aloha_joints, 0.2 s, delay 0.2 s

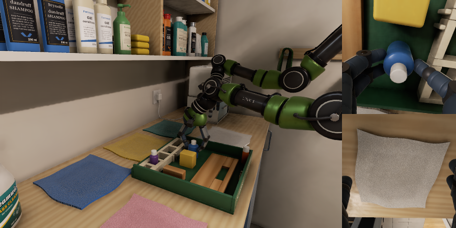R joints 13 29 74 41 -112 85, 620 -276 129, 0 0 -100, 9 -100 0, 126, tips 0 -75 146, 12 74 147, -12 74 147. L joints -25 20 77 -19 -61 -149, 612 10 56, 0 0 -100, 100 3 0, 34, tips 0 27 145, 12 -25 147, -12 -24 147. Torso joints 757. Base. Camera 371 696 386, 43 -86 -27, -89 -45 2
[-0.433, 0.341, 1.348, -0.334, -1.068, -2.607, 0.27, 0.000, 0.027, 0.145, 0.012, -0.025, 0.147, -0.012, -0.024, 0.147, 0.225, 0.512, 1.297, 0.718, -1.955, 1.487, 1.00, 0.000, -0.075, 0.146, 0.012, 0.074, 0.147, -0.012, 0.074, 0.147, 0.757, 0.000, 0.000, 0.000]

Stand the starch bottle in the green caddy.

[-0.433, 0.341, 1.348, -0.334, -1.067, -2.607, 0.14, 0.000, 0.018, 0.143, 0.012, -0.019, 0.145, -0.012, -0.018, 0.145, 0.225, 0.512, 1.298, 0.718, -1.956, 1.487, 1.00, 0.000, -0.075, 0.146, 0.012, 0.074, 0.147, -0.012, 0.074, 0.147, 0.757, 0.000, 0.000, 0.000]
